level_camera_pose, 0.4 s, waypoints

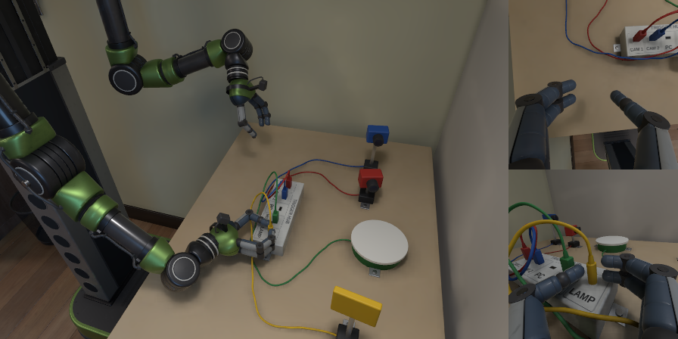R 13 644 553, 98 0 20, 20 -2 -98, 21, tips 0 -20 130, 12 18 130, -12 18 131. L -17 568 881, 37 90 -21, -48 0 -88, 50, tips 0 34 146, 12 -33 147, -12 -33 147. Base. Camera 705, -3 64 77, 100 5 0
R503661388598500520520498402021t500500500i500500500m500500500 L496642470537590479452500412050t500500500i500500500m500500500 B500500500

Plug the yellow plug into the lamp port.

R494660379598509517517500401021t500501500 Lt500500499i500500499m500499500
